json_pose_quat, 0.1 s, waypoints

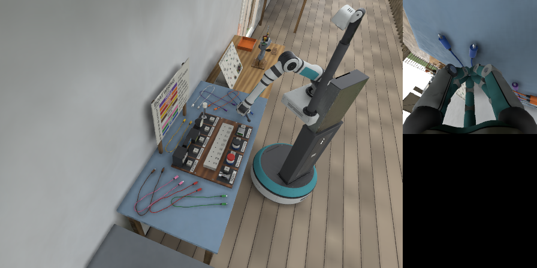R 346 384 847, 51 -48 -71, 81 55 21, 6, tips 0 -11 146, 11 -4 146, 6 8 146, -7 9 146, -11 -4 146. Base. Camera -714 1430 2196, 55 -35 -76, -49 -87 4
{"arm": {"position": [0.346, 0.384, 0.847], "rotation": [0.369, 0.468, 0.798, -0.087], "gripper": 0.006, "thumb": [0.000, -0.011, 0.146], "index": [0.011, -0.004, 0.146], "middle": [0.006, 0.008, 0.146], "ring": [-0.007, 0.009, 0.146], "little": [-0.011, -0.004, 0.146]}, "base": [0.000, 0.000, 0.000]}

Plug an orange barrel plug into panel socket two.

{"arm": {"position": [0.348, 0.381, 0.848], "rotation": [0.305, 0.467, 0.819, -0.137], "gripper": 0.024, "thumb": [0.000, -0.021, 0.147], "index": [0.019, -0.006, 0.147], "middle": [0.012, 0.016, 0.147], "ring": [-0.012, 0.017, 0.147], "little": [-0.020, -0.006, 0.147]}}
